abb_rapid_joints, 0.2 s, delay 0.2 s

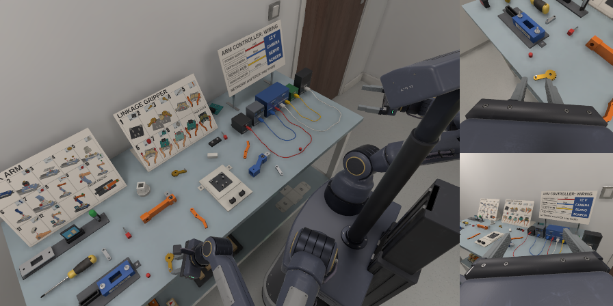R joints 16 -46 -64 122 42 76 62, 171 -420 298, 97 24 -7, 24 -97 7, 110. L joints 99 57 93 129 57 -66 77, 411 456 69, 58 38 -72, 55 -84 0, 38. Torso joints 497. Base. Camera 37 556 1007, 43 -49 -76, -80 -60 -6
T_ROB_R: MoveAbsJ [15.6,-45.9,-64.0,122.4,42.2,76.4,62.2], vmax, fine, tool0;
T_ROB_R: g_MoveTo 110.0;
T_ROB_L: MoveAbsJ [98.9,56.8,92.7,129.0,57.0,-65.6,76.8], vmax, fine, tool0;
T_ROB_L: g_MoveTo 37.5;
Set_torso [497.4];
Set_base [0.0,0.0,0.0];

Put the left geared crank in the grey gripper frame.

T_ROB_L: MoveAbsJ [98.7,57.4,91.7,129.4,55.4,-65.8,77.6], vmax, fine, tool0;
